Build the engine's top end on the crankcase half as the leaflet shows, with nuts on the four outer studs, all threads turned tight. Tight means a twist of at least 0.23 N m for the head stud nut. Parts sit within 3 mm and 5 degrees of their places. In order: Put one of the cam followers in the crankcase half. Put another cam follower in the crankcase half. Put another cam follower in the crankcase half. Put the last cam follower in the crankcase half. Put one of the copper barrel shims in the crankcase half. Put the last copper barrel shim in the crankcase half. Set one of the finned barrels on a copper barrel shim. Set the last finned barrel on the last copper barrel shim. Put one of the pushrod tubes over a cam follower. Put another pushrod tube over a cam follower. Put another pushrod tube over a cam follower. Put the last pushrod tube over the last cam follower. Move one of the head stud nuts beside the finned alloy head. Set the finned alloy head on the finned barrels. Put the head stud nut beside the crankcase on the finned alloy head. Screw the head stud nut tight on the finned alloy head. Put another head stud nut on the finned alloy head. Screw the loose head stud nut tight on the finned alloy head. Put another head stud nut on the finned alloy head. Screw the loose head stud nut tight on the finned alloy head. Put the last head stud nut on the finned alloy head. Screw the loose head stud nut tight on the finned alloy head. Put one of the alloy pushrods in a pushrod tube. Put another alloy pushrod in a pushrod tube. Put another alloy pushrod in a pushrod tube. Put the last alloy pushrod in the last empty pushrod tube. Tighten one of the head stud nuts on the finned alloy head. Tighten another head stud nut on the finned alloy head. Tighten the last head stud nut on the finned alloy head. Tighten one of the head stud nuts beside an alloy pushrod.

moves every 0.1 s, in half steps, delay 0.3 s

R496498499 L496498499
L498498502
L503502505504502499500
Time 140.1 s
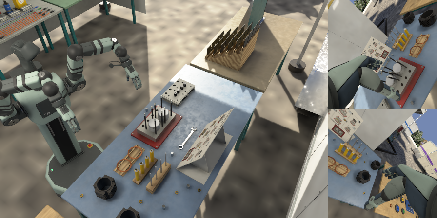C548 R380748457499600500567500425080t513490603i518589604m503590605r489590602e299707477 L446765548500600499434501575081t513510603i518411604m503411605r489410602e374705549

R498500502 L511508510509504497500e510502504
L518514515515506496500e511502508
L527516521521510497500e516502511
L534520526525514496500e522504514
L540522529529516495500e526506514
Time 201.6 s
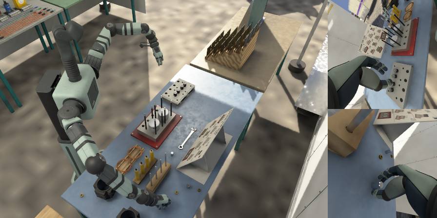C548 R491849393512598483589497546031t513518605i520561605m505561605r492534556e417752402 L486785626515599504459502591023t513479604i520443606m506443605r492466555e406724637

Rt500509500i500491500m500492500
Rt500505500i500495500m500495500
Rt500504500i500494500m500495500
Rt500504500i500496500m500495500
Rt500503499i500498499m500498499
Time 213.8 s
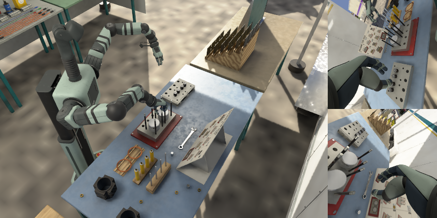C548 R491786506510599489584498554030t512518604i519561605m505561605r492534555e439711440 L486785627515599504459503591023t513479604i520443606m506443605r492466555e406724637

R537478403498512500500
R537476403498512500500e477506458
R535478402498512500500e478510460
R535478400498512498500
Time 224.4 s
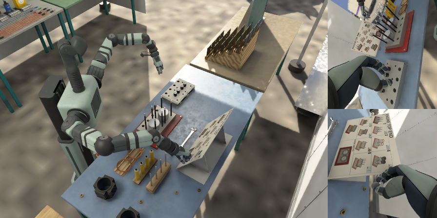C548 R516797439508599485596496529010t512527604i520549605m505551606r492537547e425734415 L486805627515599504459503591023t513479604i520443606m506443605r492466555e406744637

R441484587502492502500
R441482587502492500500
R441482587500490500500
R441484587500490502500
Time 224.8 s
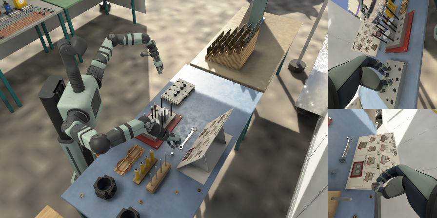C548 R504792458509599487593497536011t513527604i520550604m505551606r492537547e424730416 L486805627515599504459502591023t513479604i520443606m506443605r492466555e406744637

R441482585502492500500
R441482585502492500500e514476539
R439484587502490502500
R439486587502490502500
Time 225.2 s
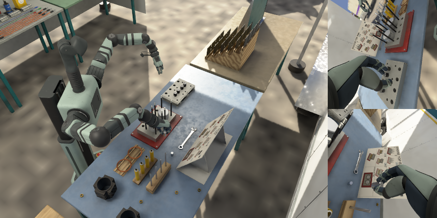C548 R491788478509599487591497542011t513527604i520550604m505551606r492537547e425723422 L486805627515599504459503591023t513479604i520443606m506443605r492466555e406744637

R441484585500492500500
R441486587502490500500
R439500587502488502500
R439514583502488502500e517490570
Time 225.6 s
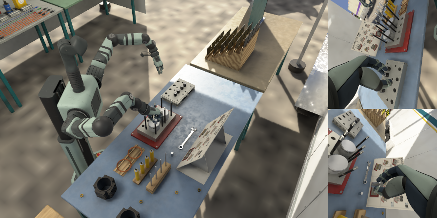C548 R478785497510599488588497548011t513527604i520550604m505551606r492537547e427717434 L486805627515599504459502591023t513479604i520443606m506443605r492466555e406744637

R445538576502488500500e527506569
R453560565502488500500e531520568
R464580547502488500500e537534559
R475594530500488500500e543548548
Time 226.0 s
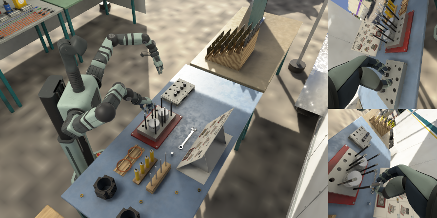C548 R465787517510599490583498555011t513527604i520550604m505551606r492537547e431714449 L485805627515599504459503591023t513479604i520443606m506443605r492466555e406744637

R483600515500488500500i500498500m500492496
R491604505502490500500
R496602497502492500500
R497596495500492500500e534576506
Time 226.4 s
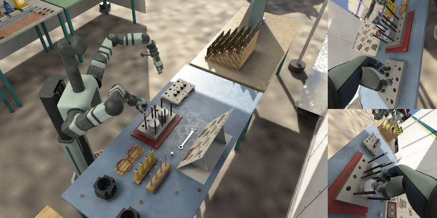C548 R458806527510599491578498563011t513527604i520550604m505551606r492537547e439723460 L486805627515599504459503591023t513479604i520443606m506443605r492466555e406744637

R496576497500494500500e526566502
R496552497500496500500
R496524497
R496506497 L496498497
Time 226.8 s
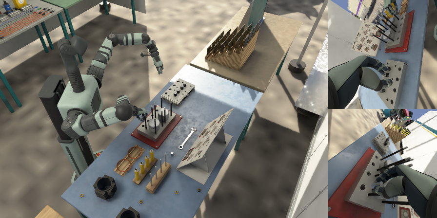C548 R458828527510599492574498567011t513527604i520550605m505551605r492537547e446739463 L486805627515599504459503591023t513479604i520443606m506443605r492466555e406744637

hold
hold
R498500500
R496504501498500498500
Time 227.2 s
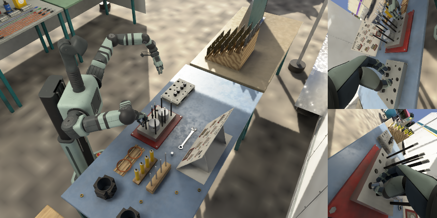C548 R458833527510599492573498568011t513527604i520550605m505551605r492537547e447742463 L486805627515599504459503591023t513479604i520443606m506443605r492466555e406744637

hold
hold
hold
hold
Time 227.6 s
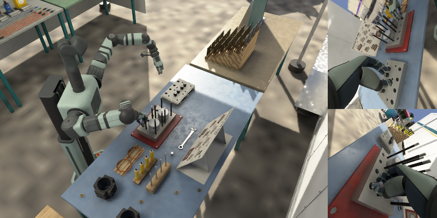C548 R457834527511599491573498568011t513527604i520550605m505551605r492537547e447742464 L486805627515599504459503591023t513479604i520443606m506443605r492466555e406744637

hold
R496506499498500500500
R496514499498500502500
R496516499
R498514498
hold
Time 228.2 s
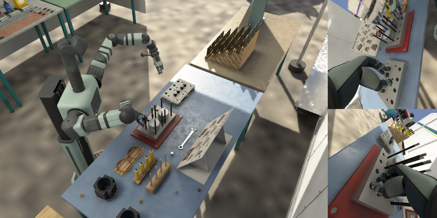C548 R457835527511599490573499568011t513527604i520550605m505551605r492537547e447743465 L486804626515599504459503591023t513479604i520443606m506443605r492466555e406744637

hold
hold
Rt500505499i500499500m500496499
Rt500501500i500499500m500499500
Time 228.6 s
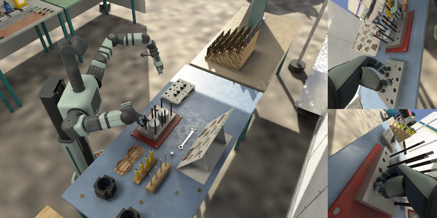C548 R457837527510599490573500568011t513527604i520550605m505551605r492537547e448744465 L486805627515599504459502591023t513479604i520443606m506443605r492466555e406744637

Rt500499500i500501500m500501500
hold
Rt500499500i500502500m500501500
Ri500502500m500501500
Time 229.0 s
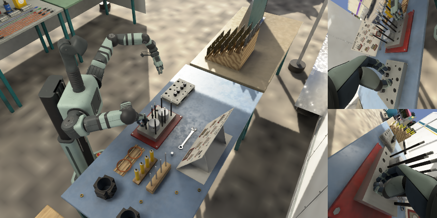C548 R457837527510599490573500568012t513526604i520550605m505552606r492537547e448744465 L486805627515599504459503591023t513479604i520443606m506443605r492466555e406744637

Rt500496500i500504500m500504500
Rt500497500i500505500r500498503
Rr500497505
Rr500498506
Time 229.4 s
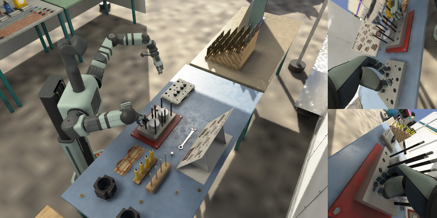C548 R457837527510599490573500568015t513525604i520552605m505553606r492537547e448744465 L486805626515599504459503591023t513479604i520443606m506443605r492466555e406744637

R496494497r500499505
R498484498r500500504
R498476500m500500499
R498476500
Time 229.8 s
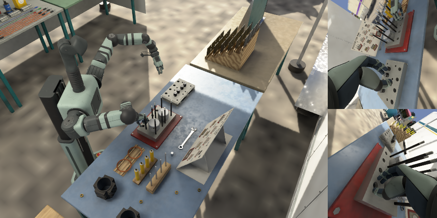C548 R457837527510599490573500568022t513522604i520556605m505557606r492534552e448744465 L486805627515599504459503591023t513479604i520443606m506443605r492466555e406744637

R498484498
hold
hold
hold
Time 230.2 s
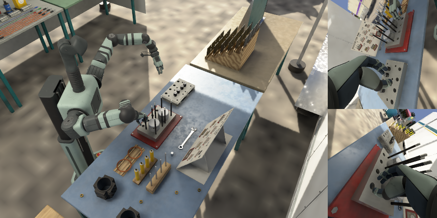C548 R457833527510599490573499568022t513522604i520557605m505557605r492534555e447740465 L486805627515599504459503591023t513479604i520443606m506443605r492466555e406744637

R496472499 L497472495
R496444499 L498446488500500502500t500501500i500499499m500498500
R498420498e479448482 L500434462t500504500i500496499m500496500
R499404496e472440475 L505438436498498502500
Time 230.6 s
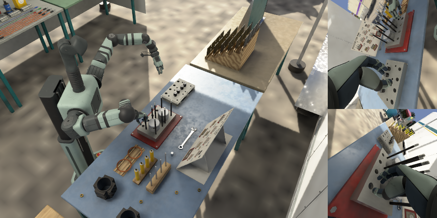C548 R457830527510599490573500568022t513522604i520557605m505557605r492534555e446738465 L486803626515599504459503591023t513479604i520443606m506443605r492466555e406743637

R500396490e465434466 L508458416497498504500
R503398480e463442455 L510482402
R515412456 L511498398500500502500
R526430429 L513502397498500502500
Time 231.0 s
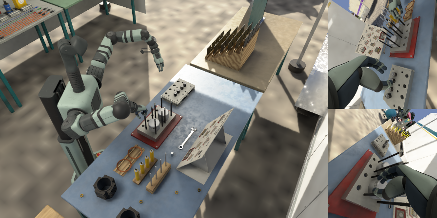C548 R457810526510599490573499568022t513522604i520557605m505557605r492534555e440725459 L487790614513599503458503591030t512482604i520439605m506439605r492466555e407738635

R531454410 L513502395498500502500
R535472400 L511500396498500502500
R535480398e466528399 L511502398498498502500
R535482400 L511502400498498502500
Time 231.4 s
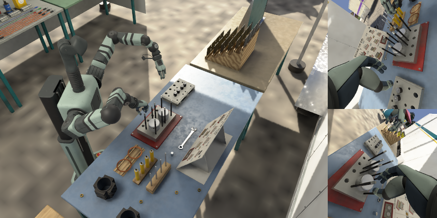C548 R463795513511599490573499568022t513522604i520557605m505557605r492534555e431719439 L490791591510599502458502591031t512482604i520439605m506439605r492466555e412735632

R535482398 L511502400
R535482398 L513502399498500502500
R535482398 L513502399e555488452
R535482398 L511502398498500502500e553490448
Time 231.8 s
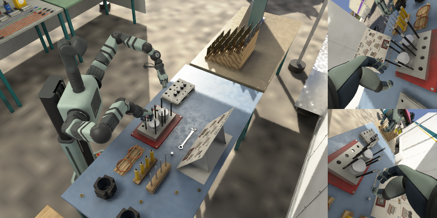C548 R471791491510599490573499569022t513522604i520557605m505557605r492534555e422725418 L493792569508600501458503591031t512482604i520439605m506439605r492466555e421731625

R533482402 L511502398e552490442
R529482410 L513500399498498502500
R524486429 L513502401
R516490450 L511502400498500502500
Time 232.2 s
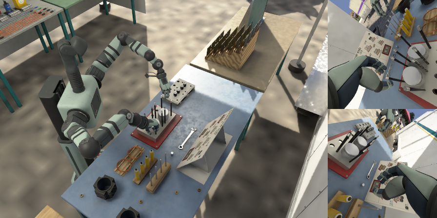C548 R479787469510599491573499569022t513522604i520557605m505557605r492534555e412731406 L496792546506600500458503591031t512482604i520439605m506439605r492466555e432728613

R508494475 L511502400498500502500
L510502402498500502500
L510502402
L512506403498498502500e534516416
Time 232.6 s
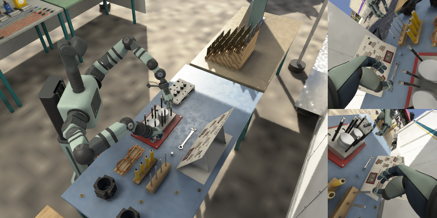C548 R483785457510599491573499569022t513522604i520557605m505557605r492534555e408733403 L499793523504600499457503590031t512482604i520439605m506439605r492466555e442726597

L512512403498498502500e533526414
L512524405498500502500
L511538411498500502500
L509552420498498502500
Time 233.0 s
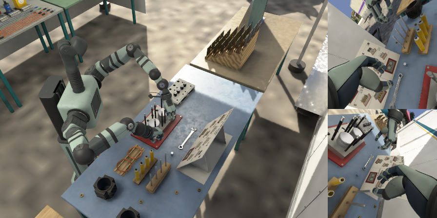C548 R483785457510599491573499569022t513522604i520557605m505557605r492534555e408733403 L502795501502600498456503590031t512482604i520439605m506439605r492466555e450728578

L507568434498498502500
L505582448498500502500
L504590466498500502500
L503596480496498501500
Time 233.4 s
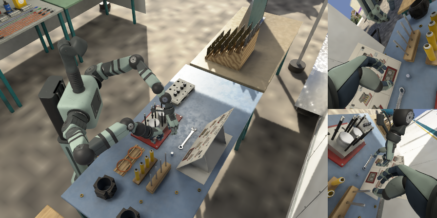C548 R483785457510599491573499569022t513522604i520557605m505557605r492534555e408733403 L505807482500600497455503589031t512482604i520439605m506439605r492466555e454738560

L501596492496498501500
L498590500498500502500
L498570502
L498548502500500500500
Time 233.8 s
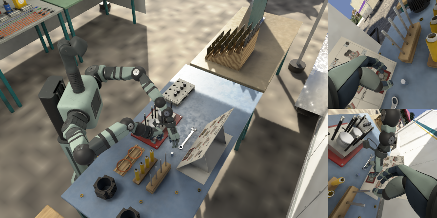C548 R483785457510599491573499569022t513522604i520557605m505557605r492534555e408733403 L506828476498600495455504589031t512482604i520439605m506439605r492466555e456753553

L497522504
hold
L498498502
L498498502
